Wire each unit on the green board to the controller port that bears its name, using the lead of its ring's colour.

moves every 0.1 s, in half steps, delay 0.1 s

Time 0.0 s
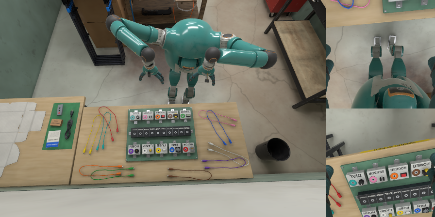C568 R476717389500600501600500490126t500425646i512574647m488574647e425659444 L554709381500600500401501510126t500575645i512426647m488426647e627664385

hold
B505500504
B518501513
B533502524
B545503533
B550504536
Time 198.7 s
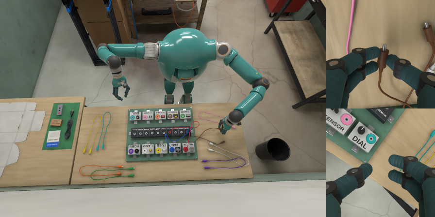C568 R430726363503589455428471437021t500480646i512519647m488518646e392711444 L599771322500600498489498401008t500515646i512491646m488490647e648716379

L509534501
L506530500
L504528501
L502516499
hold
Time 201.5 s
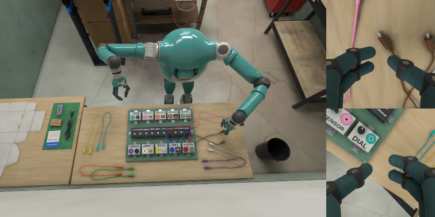C568 R429726363503589455428471437021t500480646i512519647m488518646e392711444 L602770323500600499488499401018t500518645i512484646m488483646e649714380

hold
L500500500
L500498500
L500484500
L500468500
L500450500
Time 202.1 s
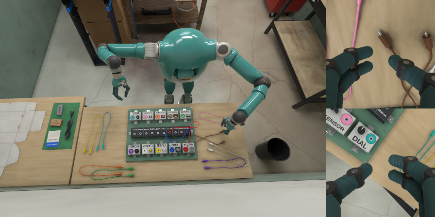C568 R429726363503589455428471437021t500480646i512519647m488518646e392711444 L602767323500600499488499401021t500519646i512482647m488482647e649713380

L500436500
L500430500
L501434502
L501444502
L500460500
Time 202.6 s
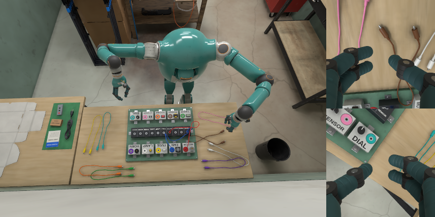C568 R429726363503589455428471437021t500480646i512519647m488518646e392711444 L602750323500600499488499401021t500519646i512482647m488482647e649706379

L500480500
L500494500
hold
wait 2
B501503500
B504509500
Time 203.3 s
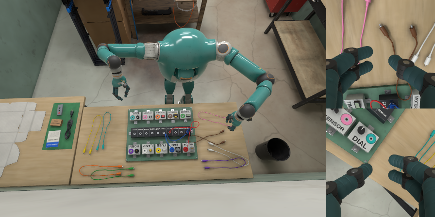C568 R429726363503589455428471437021t500480646i512519647m488518646e392711444 L602746323500600500488500401021t500519646i512482647m488482647e648704378

B507516500
B509522500
B511527500
B512531500
B513532499
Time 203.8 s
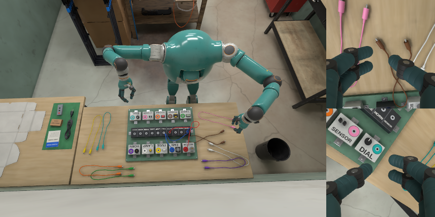C568 R441726359503589455428471437021t500480646i512519647m488518646e401711440 L613746319500600499488499401021t500519646i512482647m488482647e658704375

B514533499
B514534500
B513533500
B512530500
B511525500
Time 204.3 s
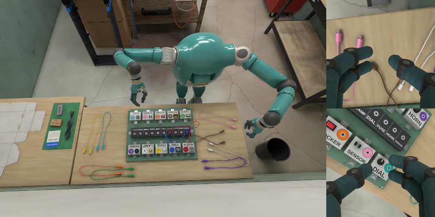C568 R458726353502589455428471437021t500480646i512519647m488518646e420711434 L630746312500600500488500401021t500519646i512482647m488482647e677704368

B509520500
B506515500
B503509500
hold
hold
